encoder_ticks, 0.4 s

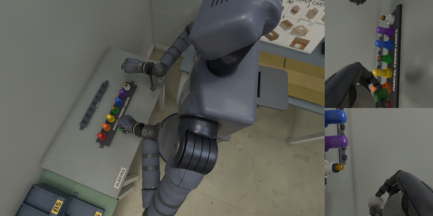R joints 15 43 -64 127 -43 -78 35, 464 -191 989, 61 -53 -58, 78 51 36, 10, tips 16 29 124, 15 64 125, 7 45 62, -10 43 56, -22 42 51. L joints 12 49 -66 135 -23 -68 24, 387 149 943, 52 35 -78, -67 74 -12, 12, tips 15 -27 124, 16 -63 126, 7 -45 63, -11 -43 56, -22 -42 51. Torso joints 821. Base. Camera 144 284 1777, 8 -33 -94, -97 -24 0
2219,2538,1321,3493,1556,1165,2449,10,16,29,124,15,64,125,7,45,62,-10,43,56,-22,42,51,2181,2602,1300,3584,1785,1271,2319,12,15,-27,124,16,-63,126,7,-45,63,-11,-43,56,-22,-42,51,821,0,0,2048

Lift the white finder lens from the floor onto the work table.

2155,2615,1280,3509,1614,1200,2437,0,16,39,121,17,54,123,7,45,62,-10,43,56,-21,42,51,2165,2581,1252,3521,1689,1274,2272,0,16,-39,121,16,-52,122,7,-45,63,-10,-43,56,-21,-41,51,822,0,0,2048
